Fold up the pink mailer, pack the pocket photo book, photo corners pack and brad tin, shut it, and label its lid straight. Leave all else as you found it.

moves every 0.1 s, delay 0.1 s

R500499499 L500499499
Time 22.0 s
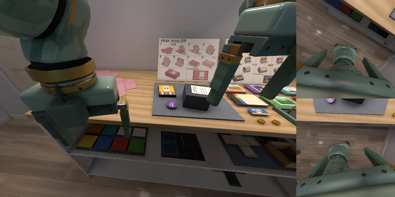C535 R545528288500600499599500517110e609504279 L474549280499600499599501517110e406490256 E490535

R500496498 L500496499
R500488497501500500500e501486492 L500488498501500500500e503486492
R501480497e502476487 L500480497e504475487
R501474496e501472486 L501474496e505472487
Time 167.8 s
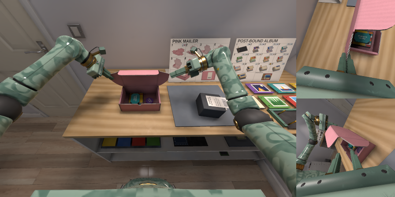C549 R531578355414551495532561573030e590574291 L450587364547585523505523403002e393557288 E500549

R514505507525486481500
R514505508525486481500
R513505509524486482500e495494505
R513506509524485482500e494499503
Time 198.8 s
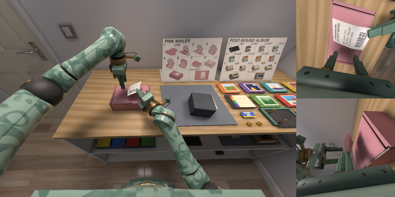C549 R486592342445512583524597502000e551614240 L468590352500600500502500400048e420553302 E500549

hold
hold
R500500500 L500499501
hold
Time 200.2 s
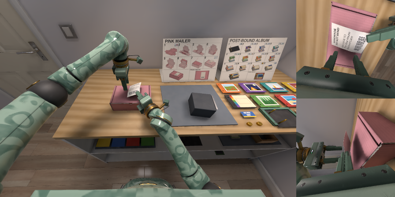C549 R485598341450512586525597501000e552615239 L472595353500600499502499400048e424558302 E500549

R501516499 L504520499
R500510499 L501517499
R500505500 L499516500
R500502500 L500515500
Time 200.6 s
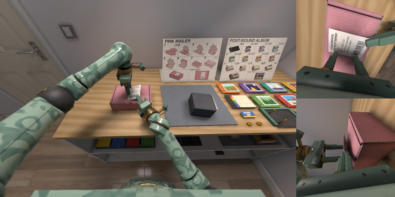C549 R485604341451512586524597500000e552615237 L473603353500600500502500400048e426563300 E500549

R499500500 L500514499
R498499499 L500509499
hold
hold
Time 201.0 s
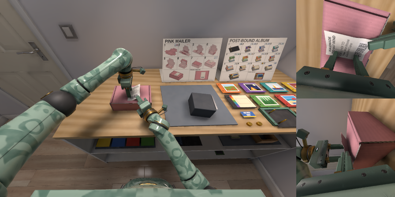C549 R485604342451512586525597500000e551615237 L473607353500600501502501400048e426565300 E500549

hold
hold
R500499500500499500512
L499504499499500500500
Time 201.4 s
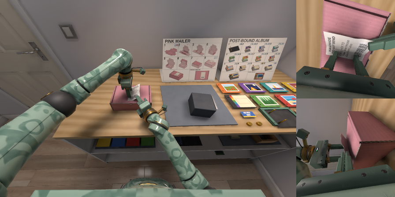C549 R485604342451512586524597501005e551615237 L473607353500600501502501400048e426565300 E500549

hold
hold
R503501497
R508500493
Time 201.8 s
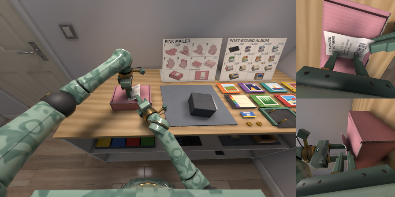C549 R485604342450512586524597501012e552615237 L473607353500600501502501400048e425565300 E500549

R513500487
R517498483
R524493484
R534486487
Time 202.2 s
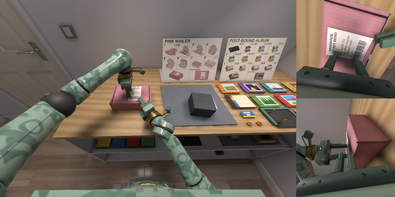C549 R491603335450512586525597500012e560616231 L473607353500600501502501400048e425565300 E500549

R531486492
R516492497
hold
hold
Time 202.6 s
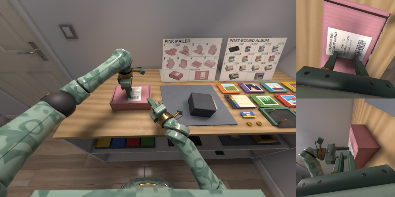C549 R501599332450512586524597500012e567616230 L473607353500600501502501400048e425565300 E500549

hold
hold
R500500501
hold
R500500501
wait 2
R512490502500500500536 L501497500
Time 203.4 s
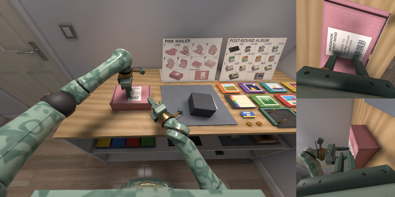C549 R501599333450512586524597501012e567616230 L473607353500600501502501400048e425565300 E500549

R524480504 L504491502
R530476505e529495514 L515490512
R530476504e530493514 L523496519
R530477505e528492513 L517506514
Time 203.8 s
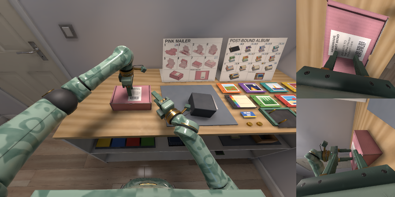C549 R511591334450512586525597501048e578614235 L478605356500600500502500400048e434561302 E500549

R527479505e526492512 L506512505
R516486502e516495508 L500510501
R505495500e505498502 L499505500
L499497500
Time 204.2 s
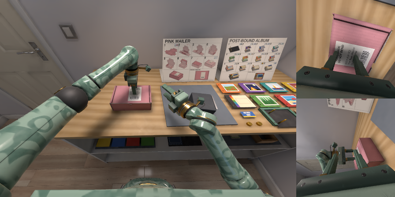C549 R520584336450512586525597500048e585611239 L481607359500600501502501400048e437562303 E500549

L501490498
L512488488
L521494479
L517507483e504511496
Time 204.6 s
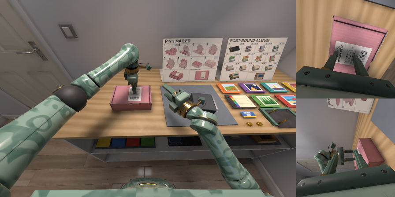C549 R520584336450512586525597501048e585611238 L484604356500600500502500400048e436562302 E500549

L506516494
L500513499
L499503500
L499489500
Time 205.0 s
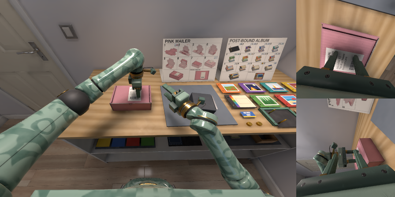C549 R520584336450512586525597501048e585611238 L487608353500600501502501400048e437565302 E500549

L496474499499499500500
L481468495502492498500
L465473491504485495500
L456476490504482494500
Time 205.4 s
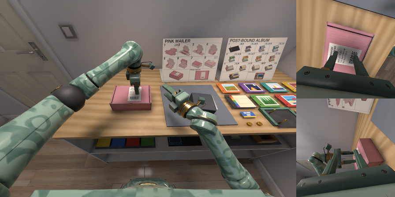C549 R520584336450512586524597501048e585611238 L481598352502600503510503401048e426560301 E500549

L454477490504481494500
L455477489504481494500
L455476489504481494500e453494480
L454476489504481494500
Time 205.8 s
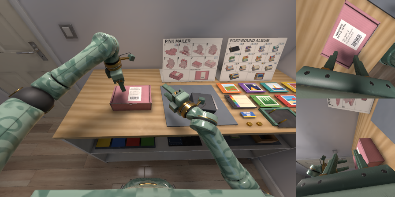C549 R520584336450512586525597501048e585611238 L465589348508599511534507406048e409558297 E500549

L455478489504481494500
L454477490505481494500
L457478490504482495500
L473485493502489497500
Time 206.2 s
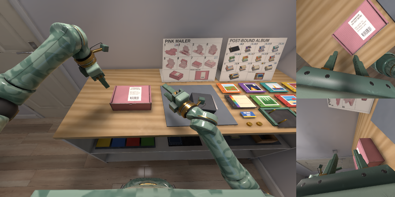C549 R520584336450512586525597501048e585611238 L443578343513597523562510422048e387553283 E500549

L491495498
hold
L501500500500500500500
hold
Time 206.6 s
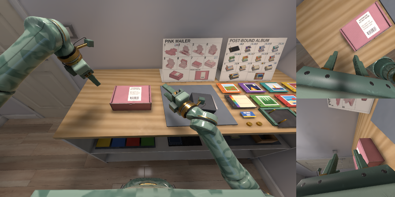C549 R520584336450512586525597500048e585611238 L438576342513596524567509426048e385552281 E500549

hold
hold
hold
hold
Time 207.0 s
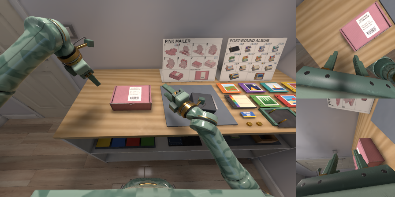C549 R520584336450512586525597501048e585611238 L438575342513596525567510426048e385552281 E500549

hold
hold
hold
hold
